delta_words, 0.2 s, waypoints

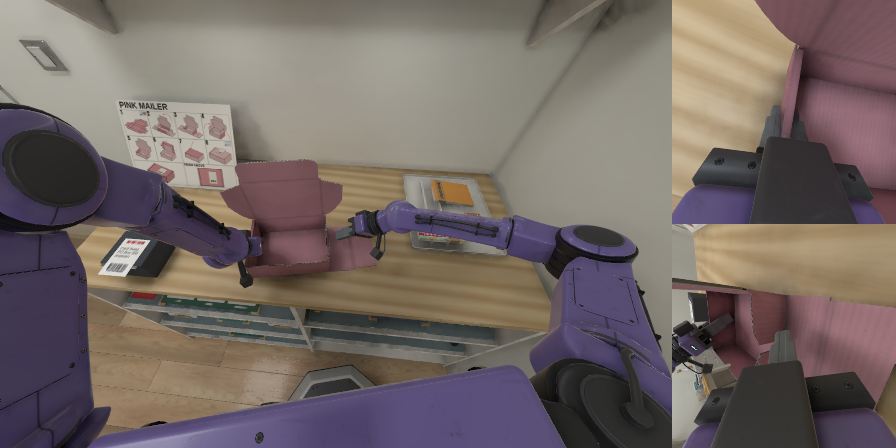R 12 585 413, -74 65 18, 67 67 33, 0. L -252 600 378, -5 84 54, 100 0 9, 13. Base. Head -8 52. Camera 1448, 0 79 61, 100 0 0

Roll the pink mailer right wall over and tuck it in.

R right 64 up 3 near 3 tipnear 10 tipright 5 L left 1 close 13 B500500500
